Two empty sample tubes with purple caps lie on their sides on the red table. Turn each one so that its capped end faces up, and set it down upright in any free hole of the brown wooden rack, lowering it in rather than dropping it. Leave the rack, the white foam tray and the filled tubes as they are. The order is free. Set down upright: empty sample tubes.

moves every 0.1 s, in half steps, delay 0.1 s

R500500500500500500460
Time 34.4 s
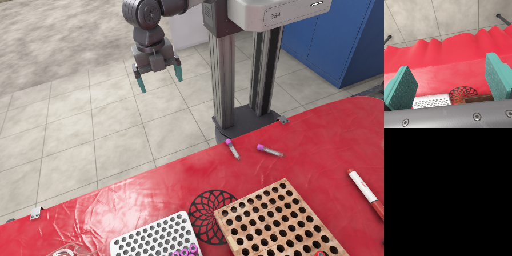C547 R470594384500600500594500533094e488546401

R516500491496500499460
R541500478491498497460
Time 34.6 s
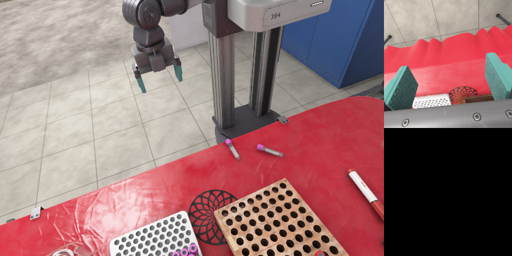C547 R471594383500600499594500533094e489546401

R573498464483496493500
R594496453478496490460
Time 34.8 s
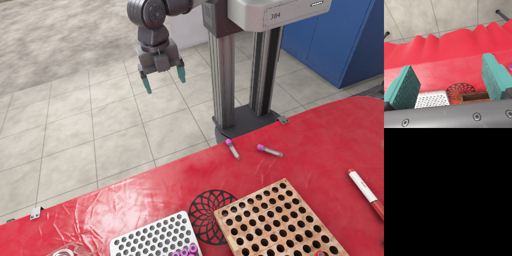C547 R477594380502600495594500534077e493546401

R605494447474496490460
R609492446474494490464
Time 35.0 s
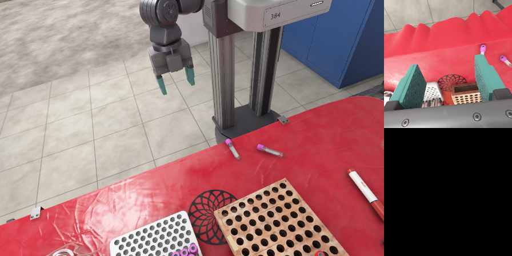C547 R487594375505599487593500536059e501546401

R611490448474494490500
R611488448473494488500
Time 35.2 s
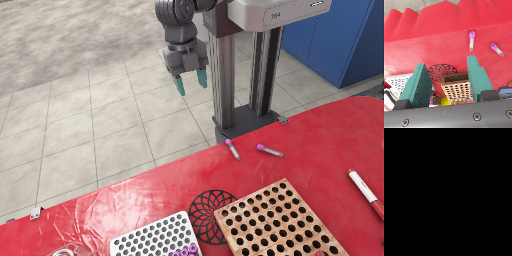C547 R497593370508597479593500538041e508546401

R599488454475496489500
R578488462480496492500
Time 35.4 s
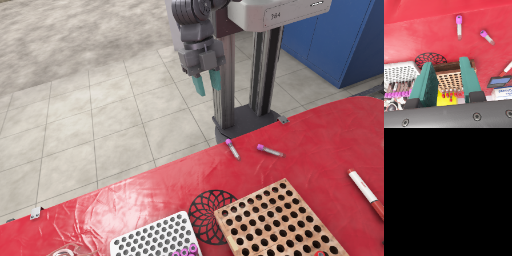C547 R507592366512595471592500539032e515546401

R549492476487498494500
R524496488
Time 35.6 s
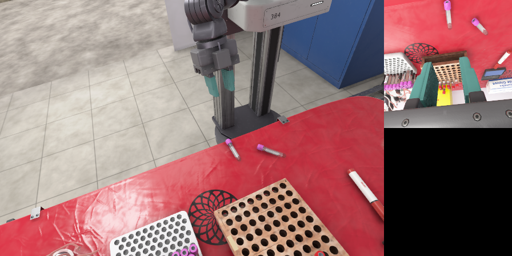C547 R513591363514593467592500540032e519546400

hold
hold
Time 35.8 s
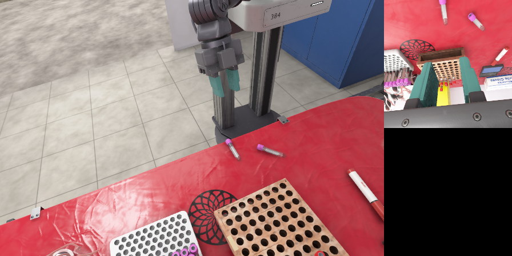C547 R514591363515593466592500540032e519546400

hold
R500504500
R500512500e501514502
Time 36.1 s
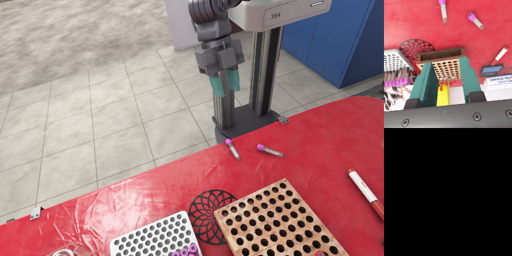C547 R514591363515593466592500540032e519546400

R500526500e501526502
R500540500e500538500
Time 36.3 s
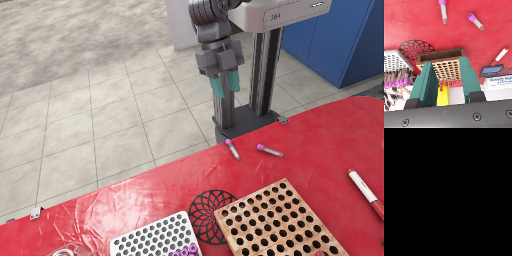C547 R514593363515593466592500540032e519548400

R500554500e501548497
R500566500e503550495
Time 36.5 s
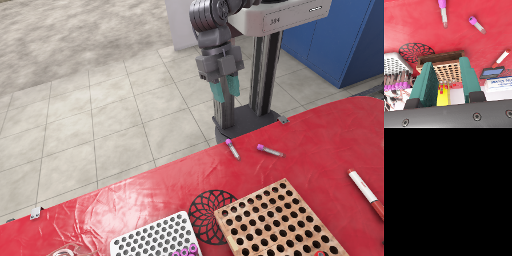C547 R514598363515593466592500540032e519552400

R500566500e503552495
R500562500e502550499
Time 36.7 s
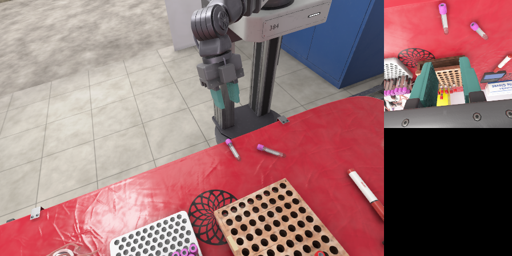C547 R514603362515593467592500540032e519557400

R500562500e500550500
R500560500e500550500
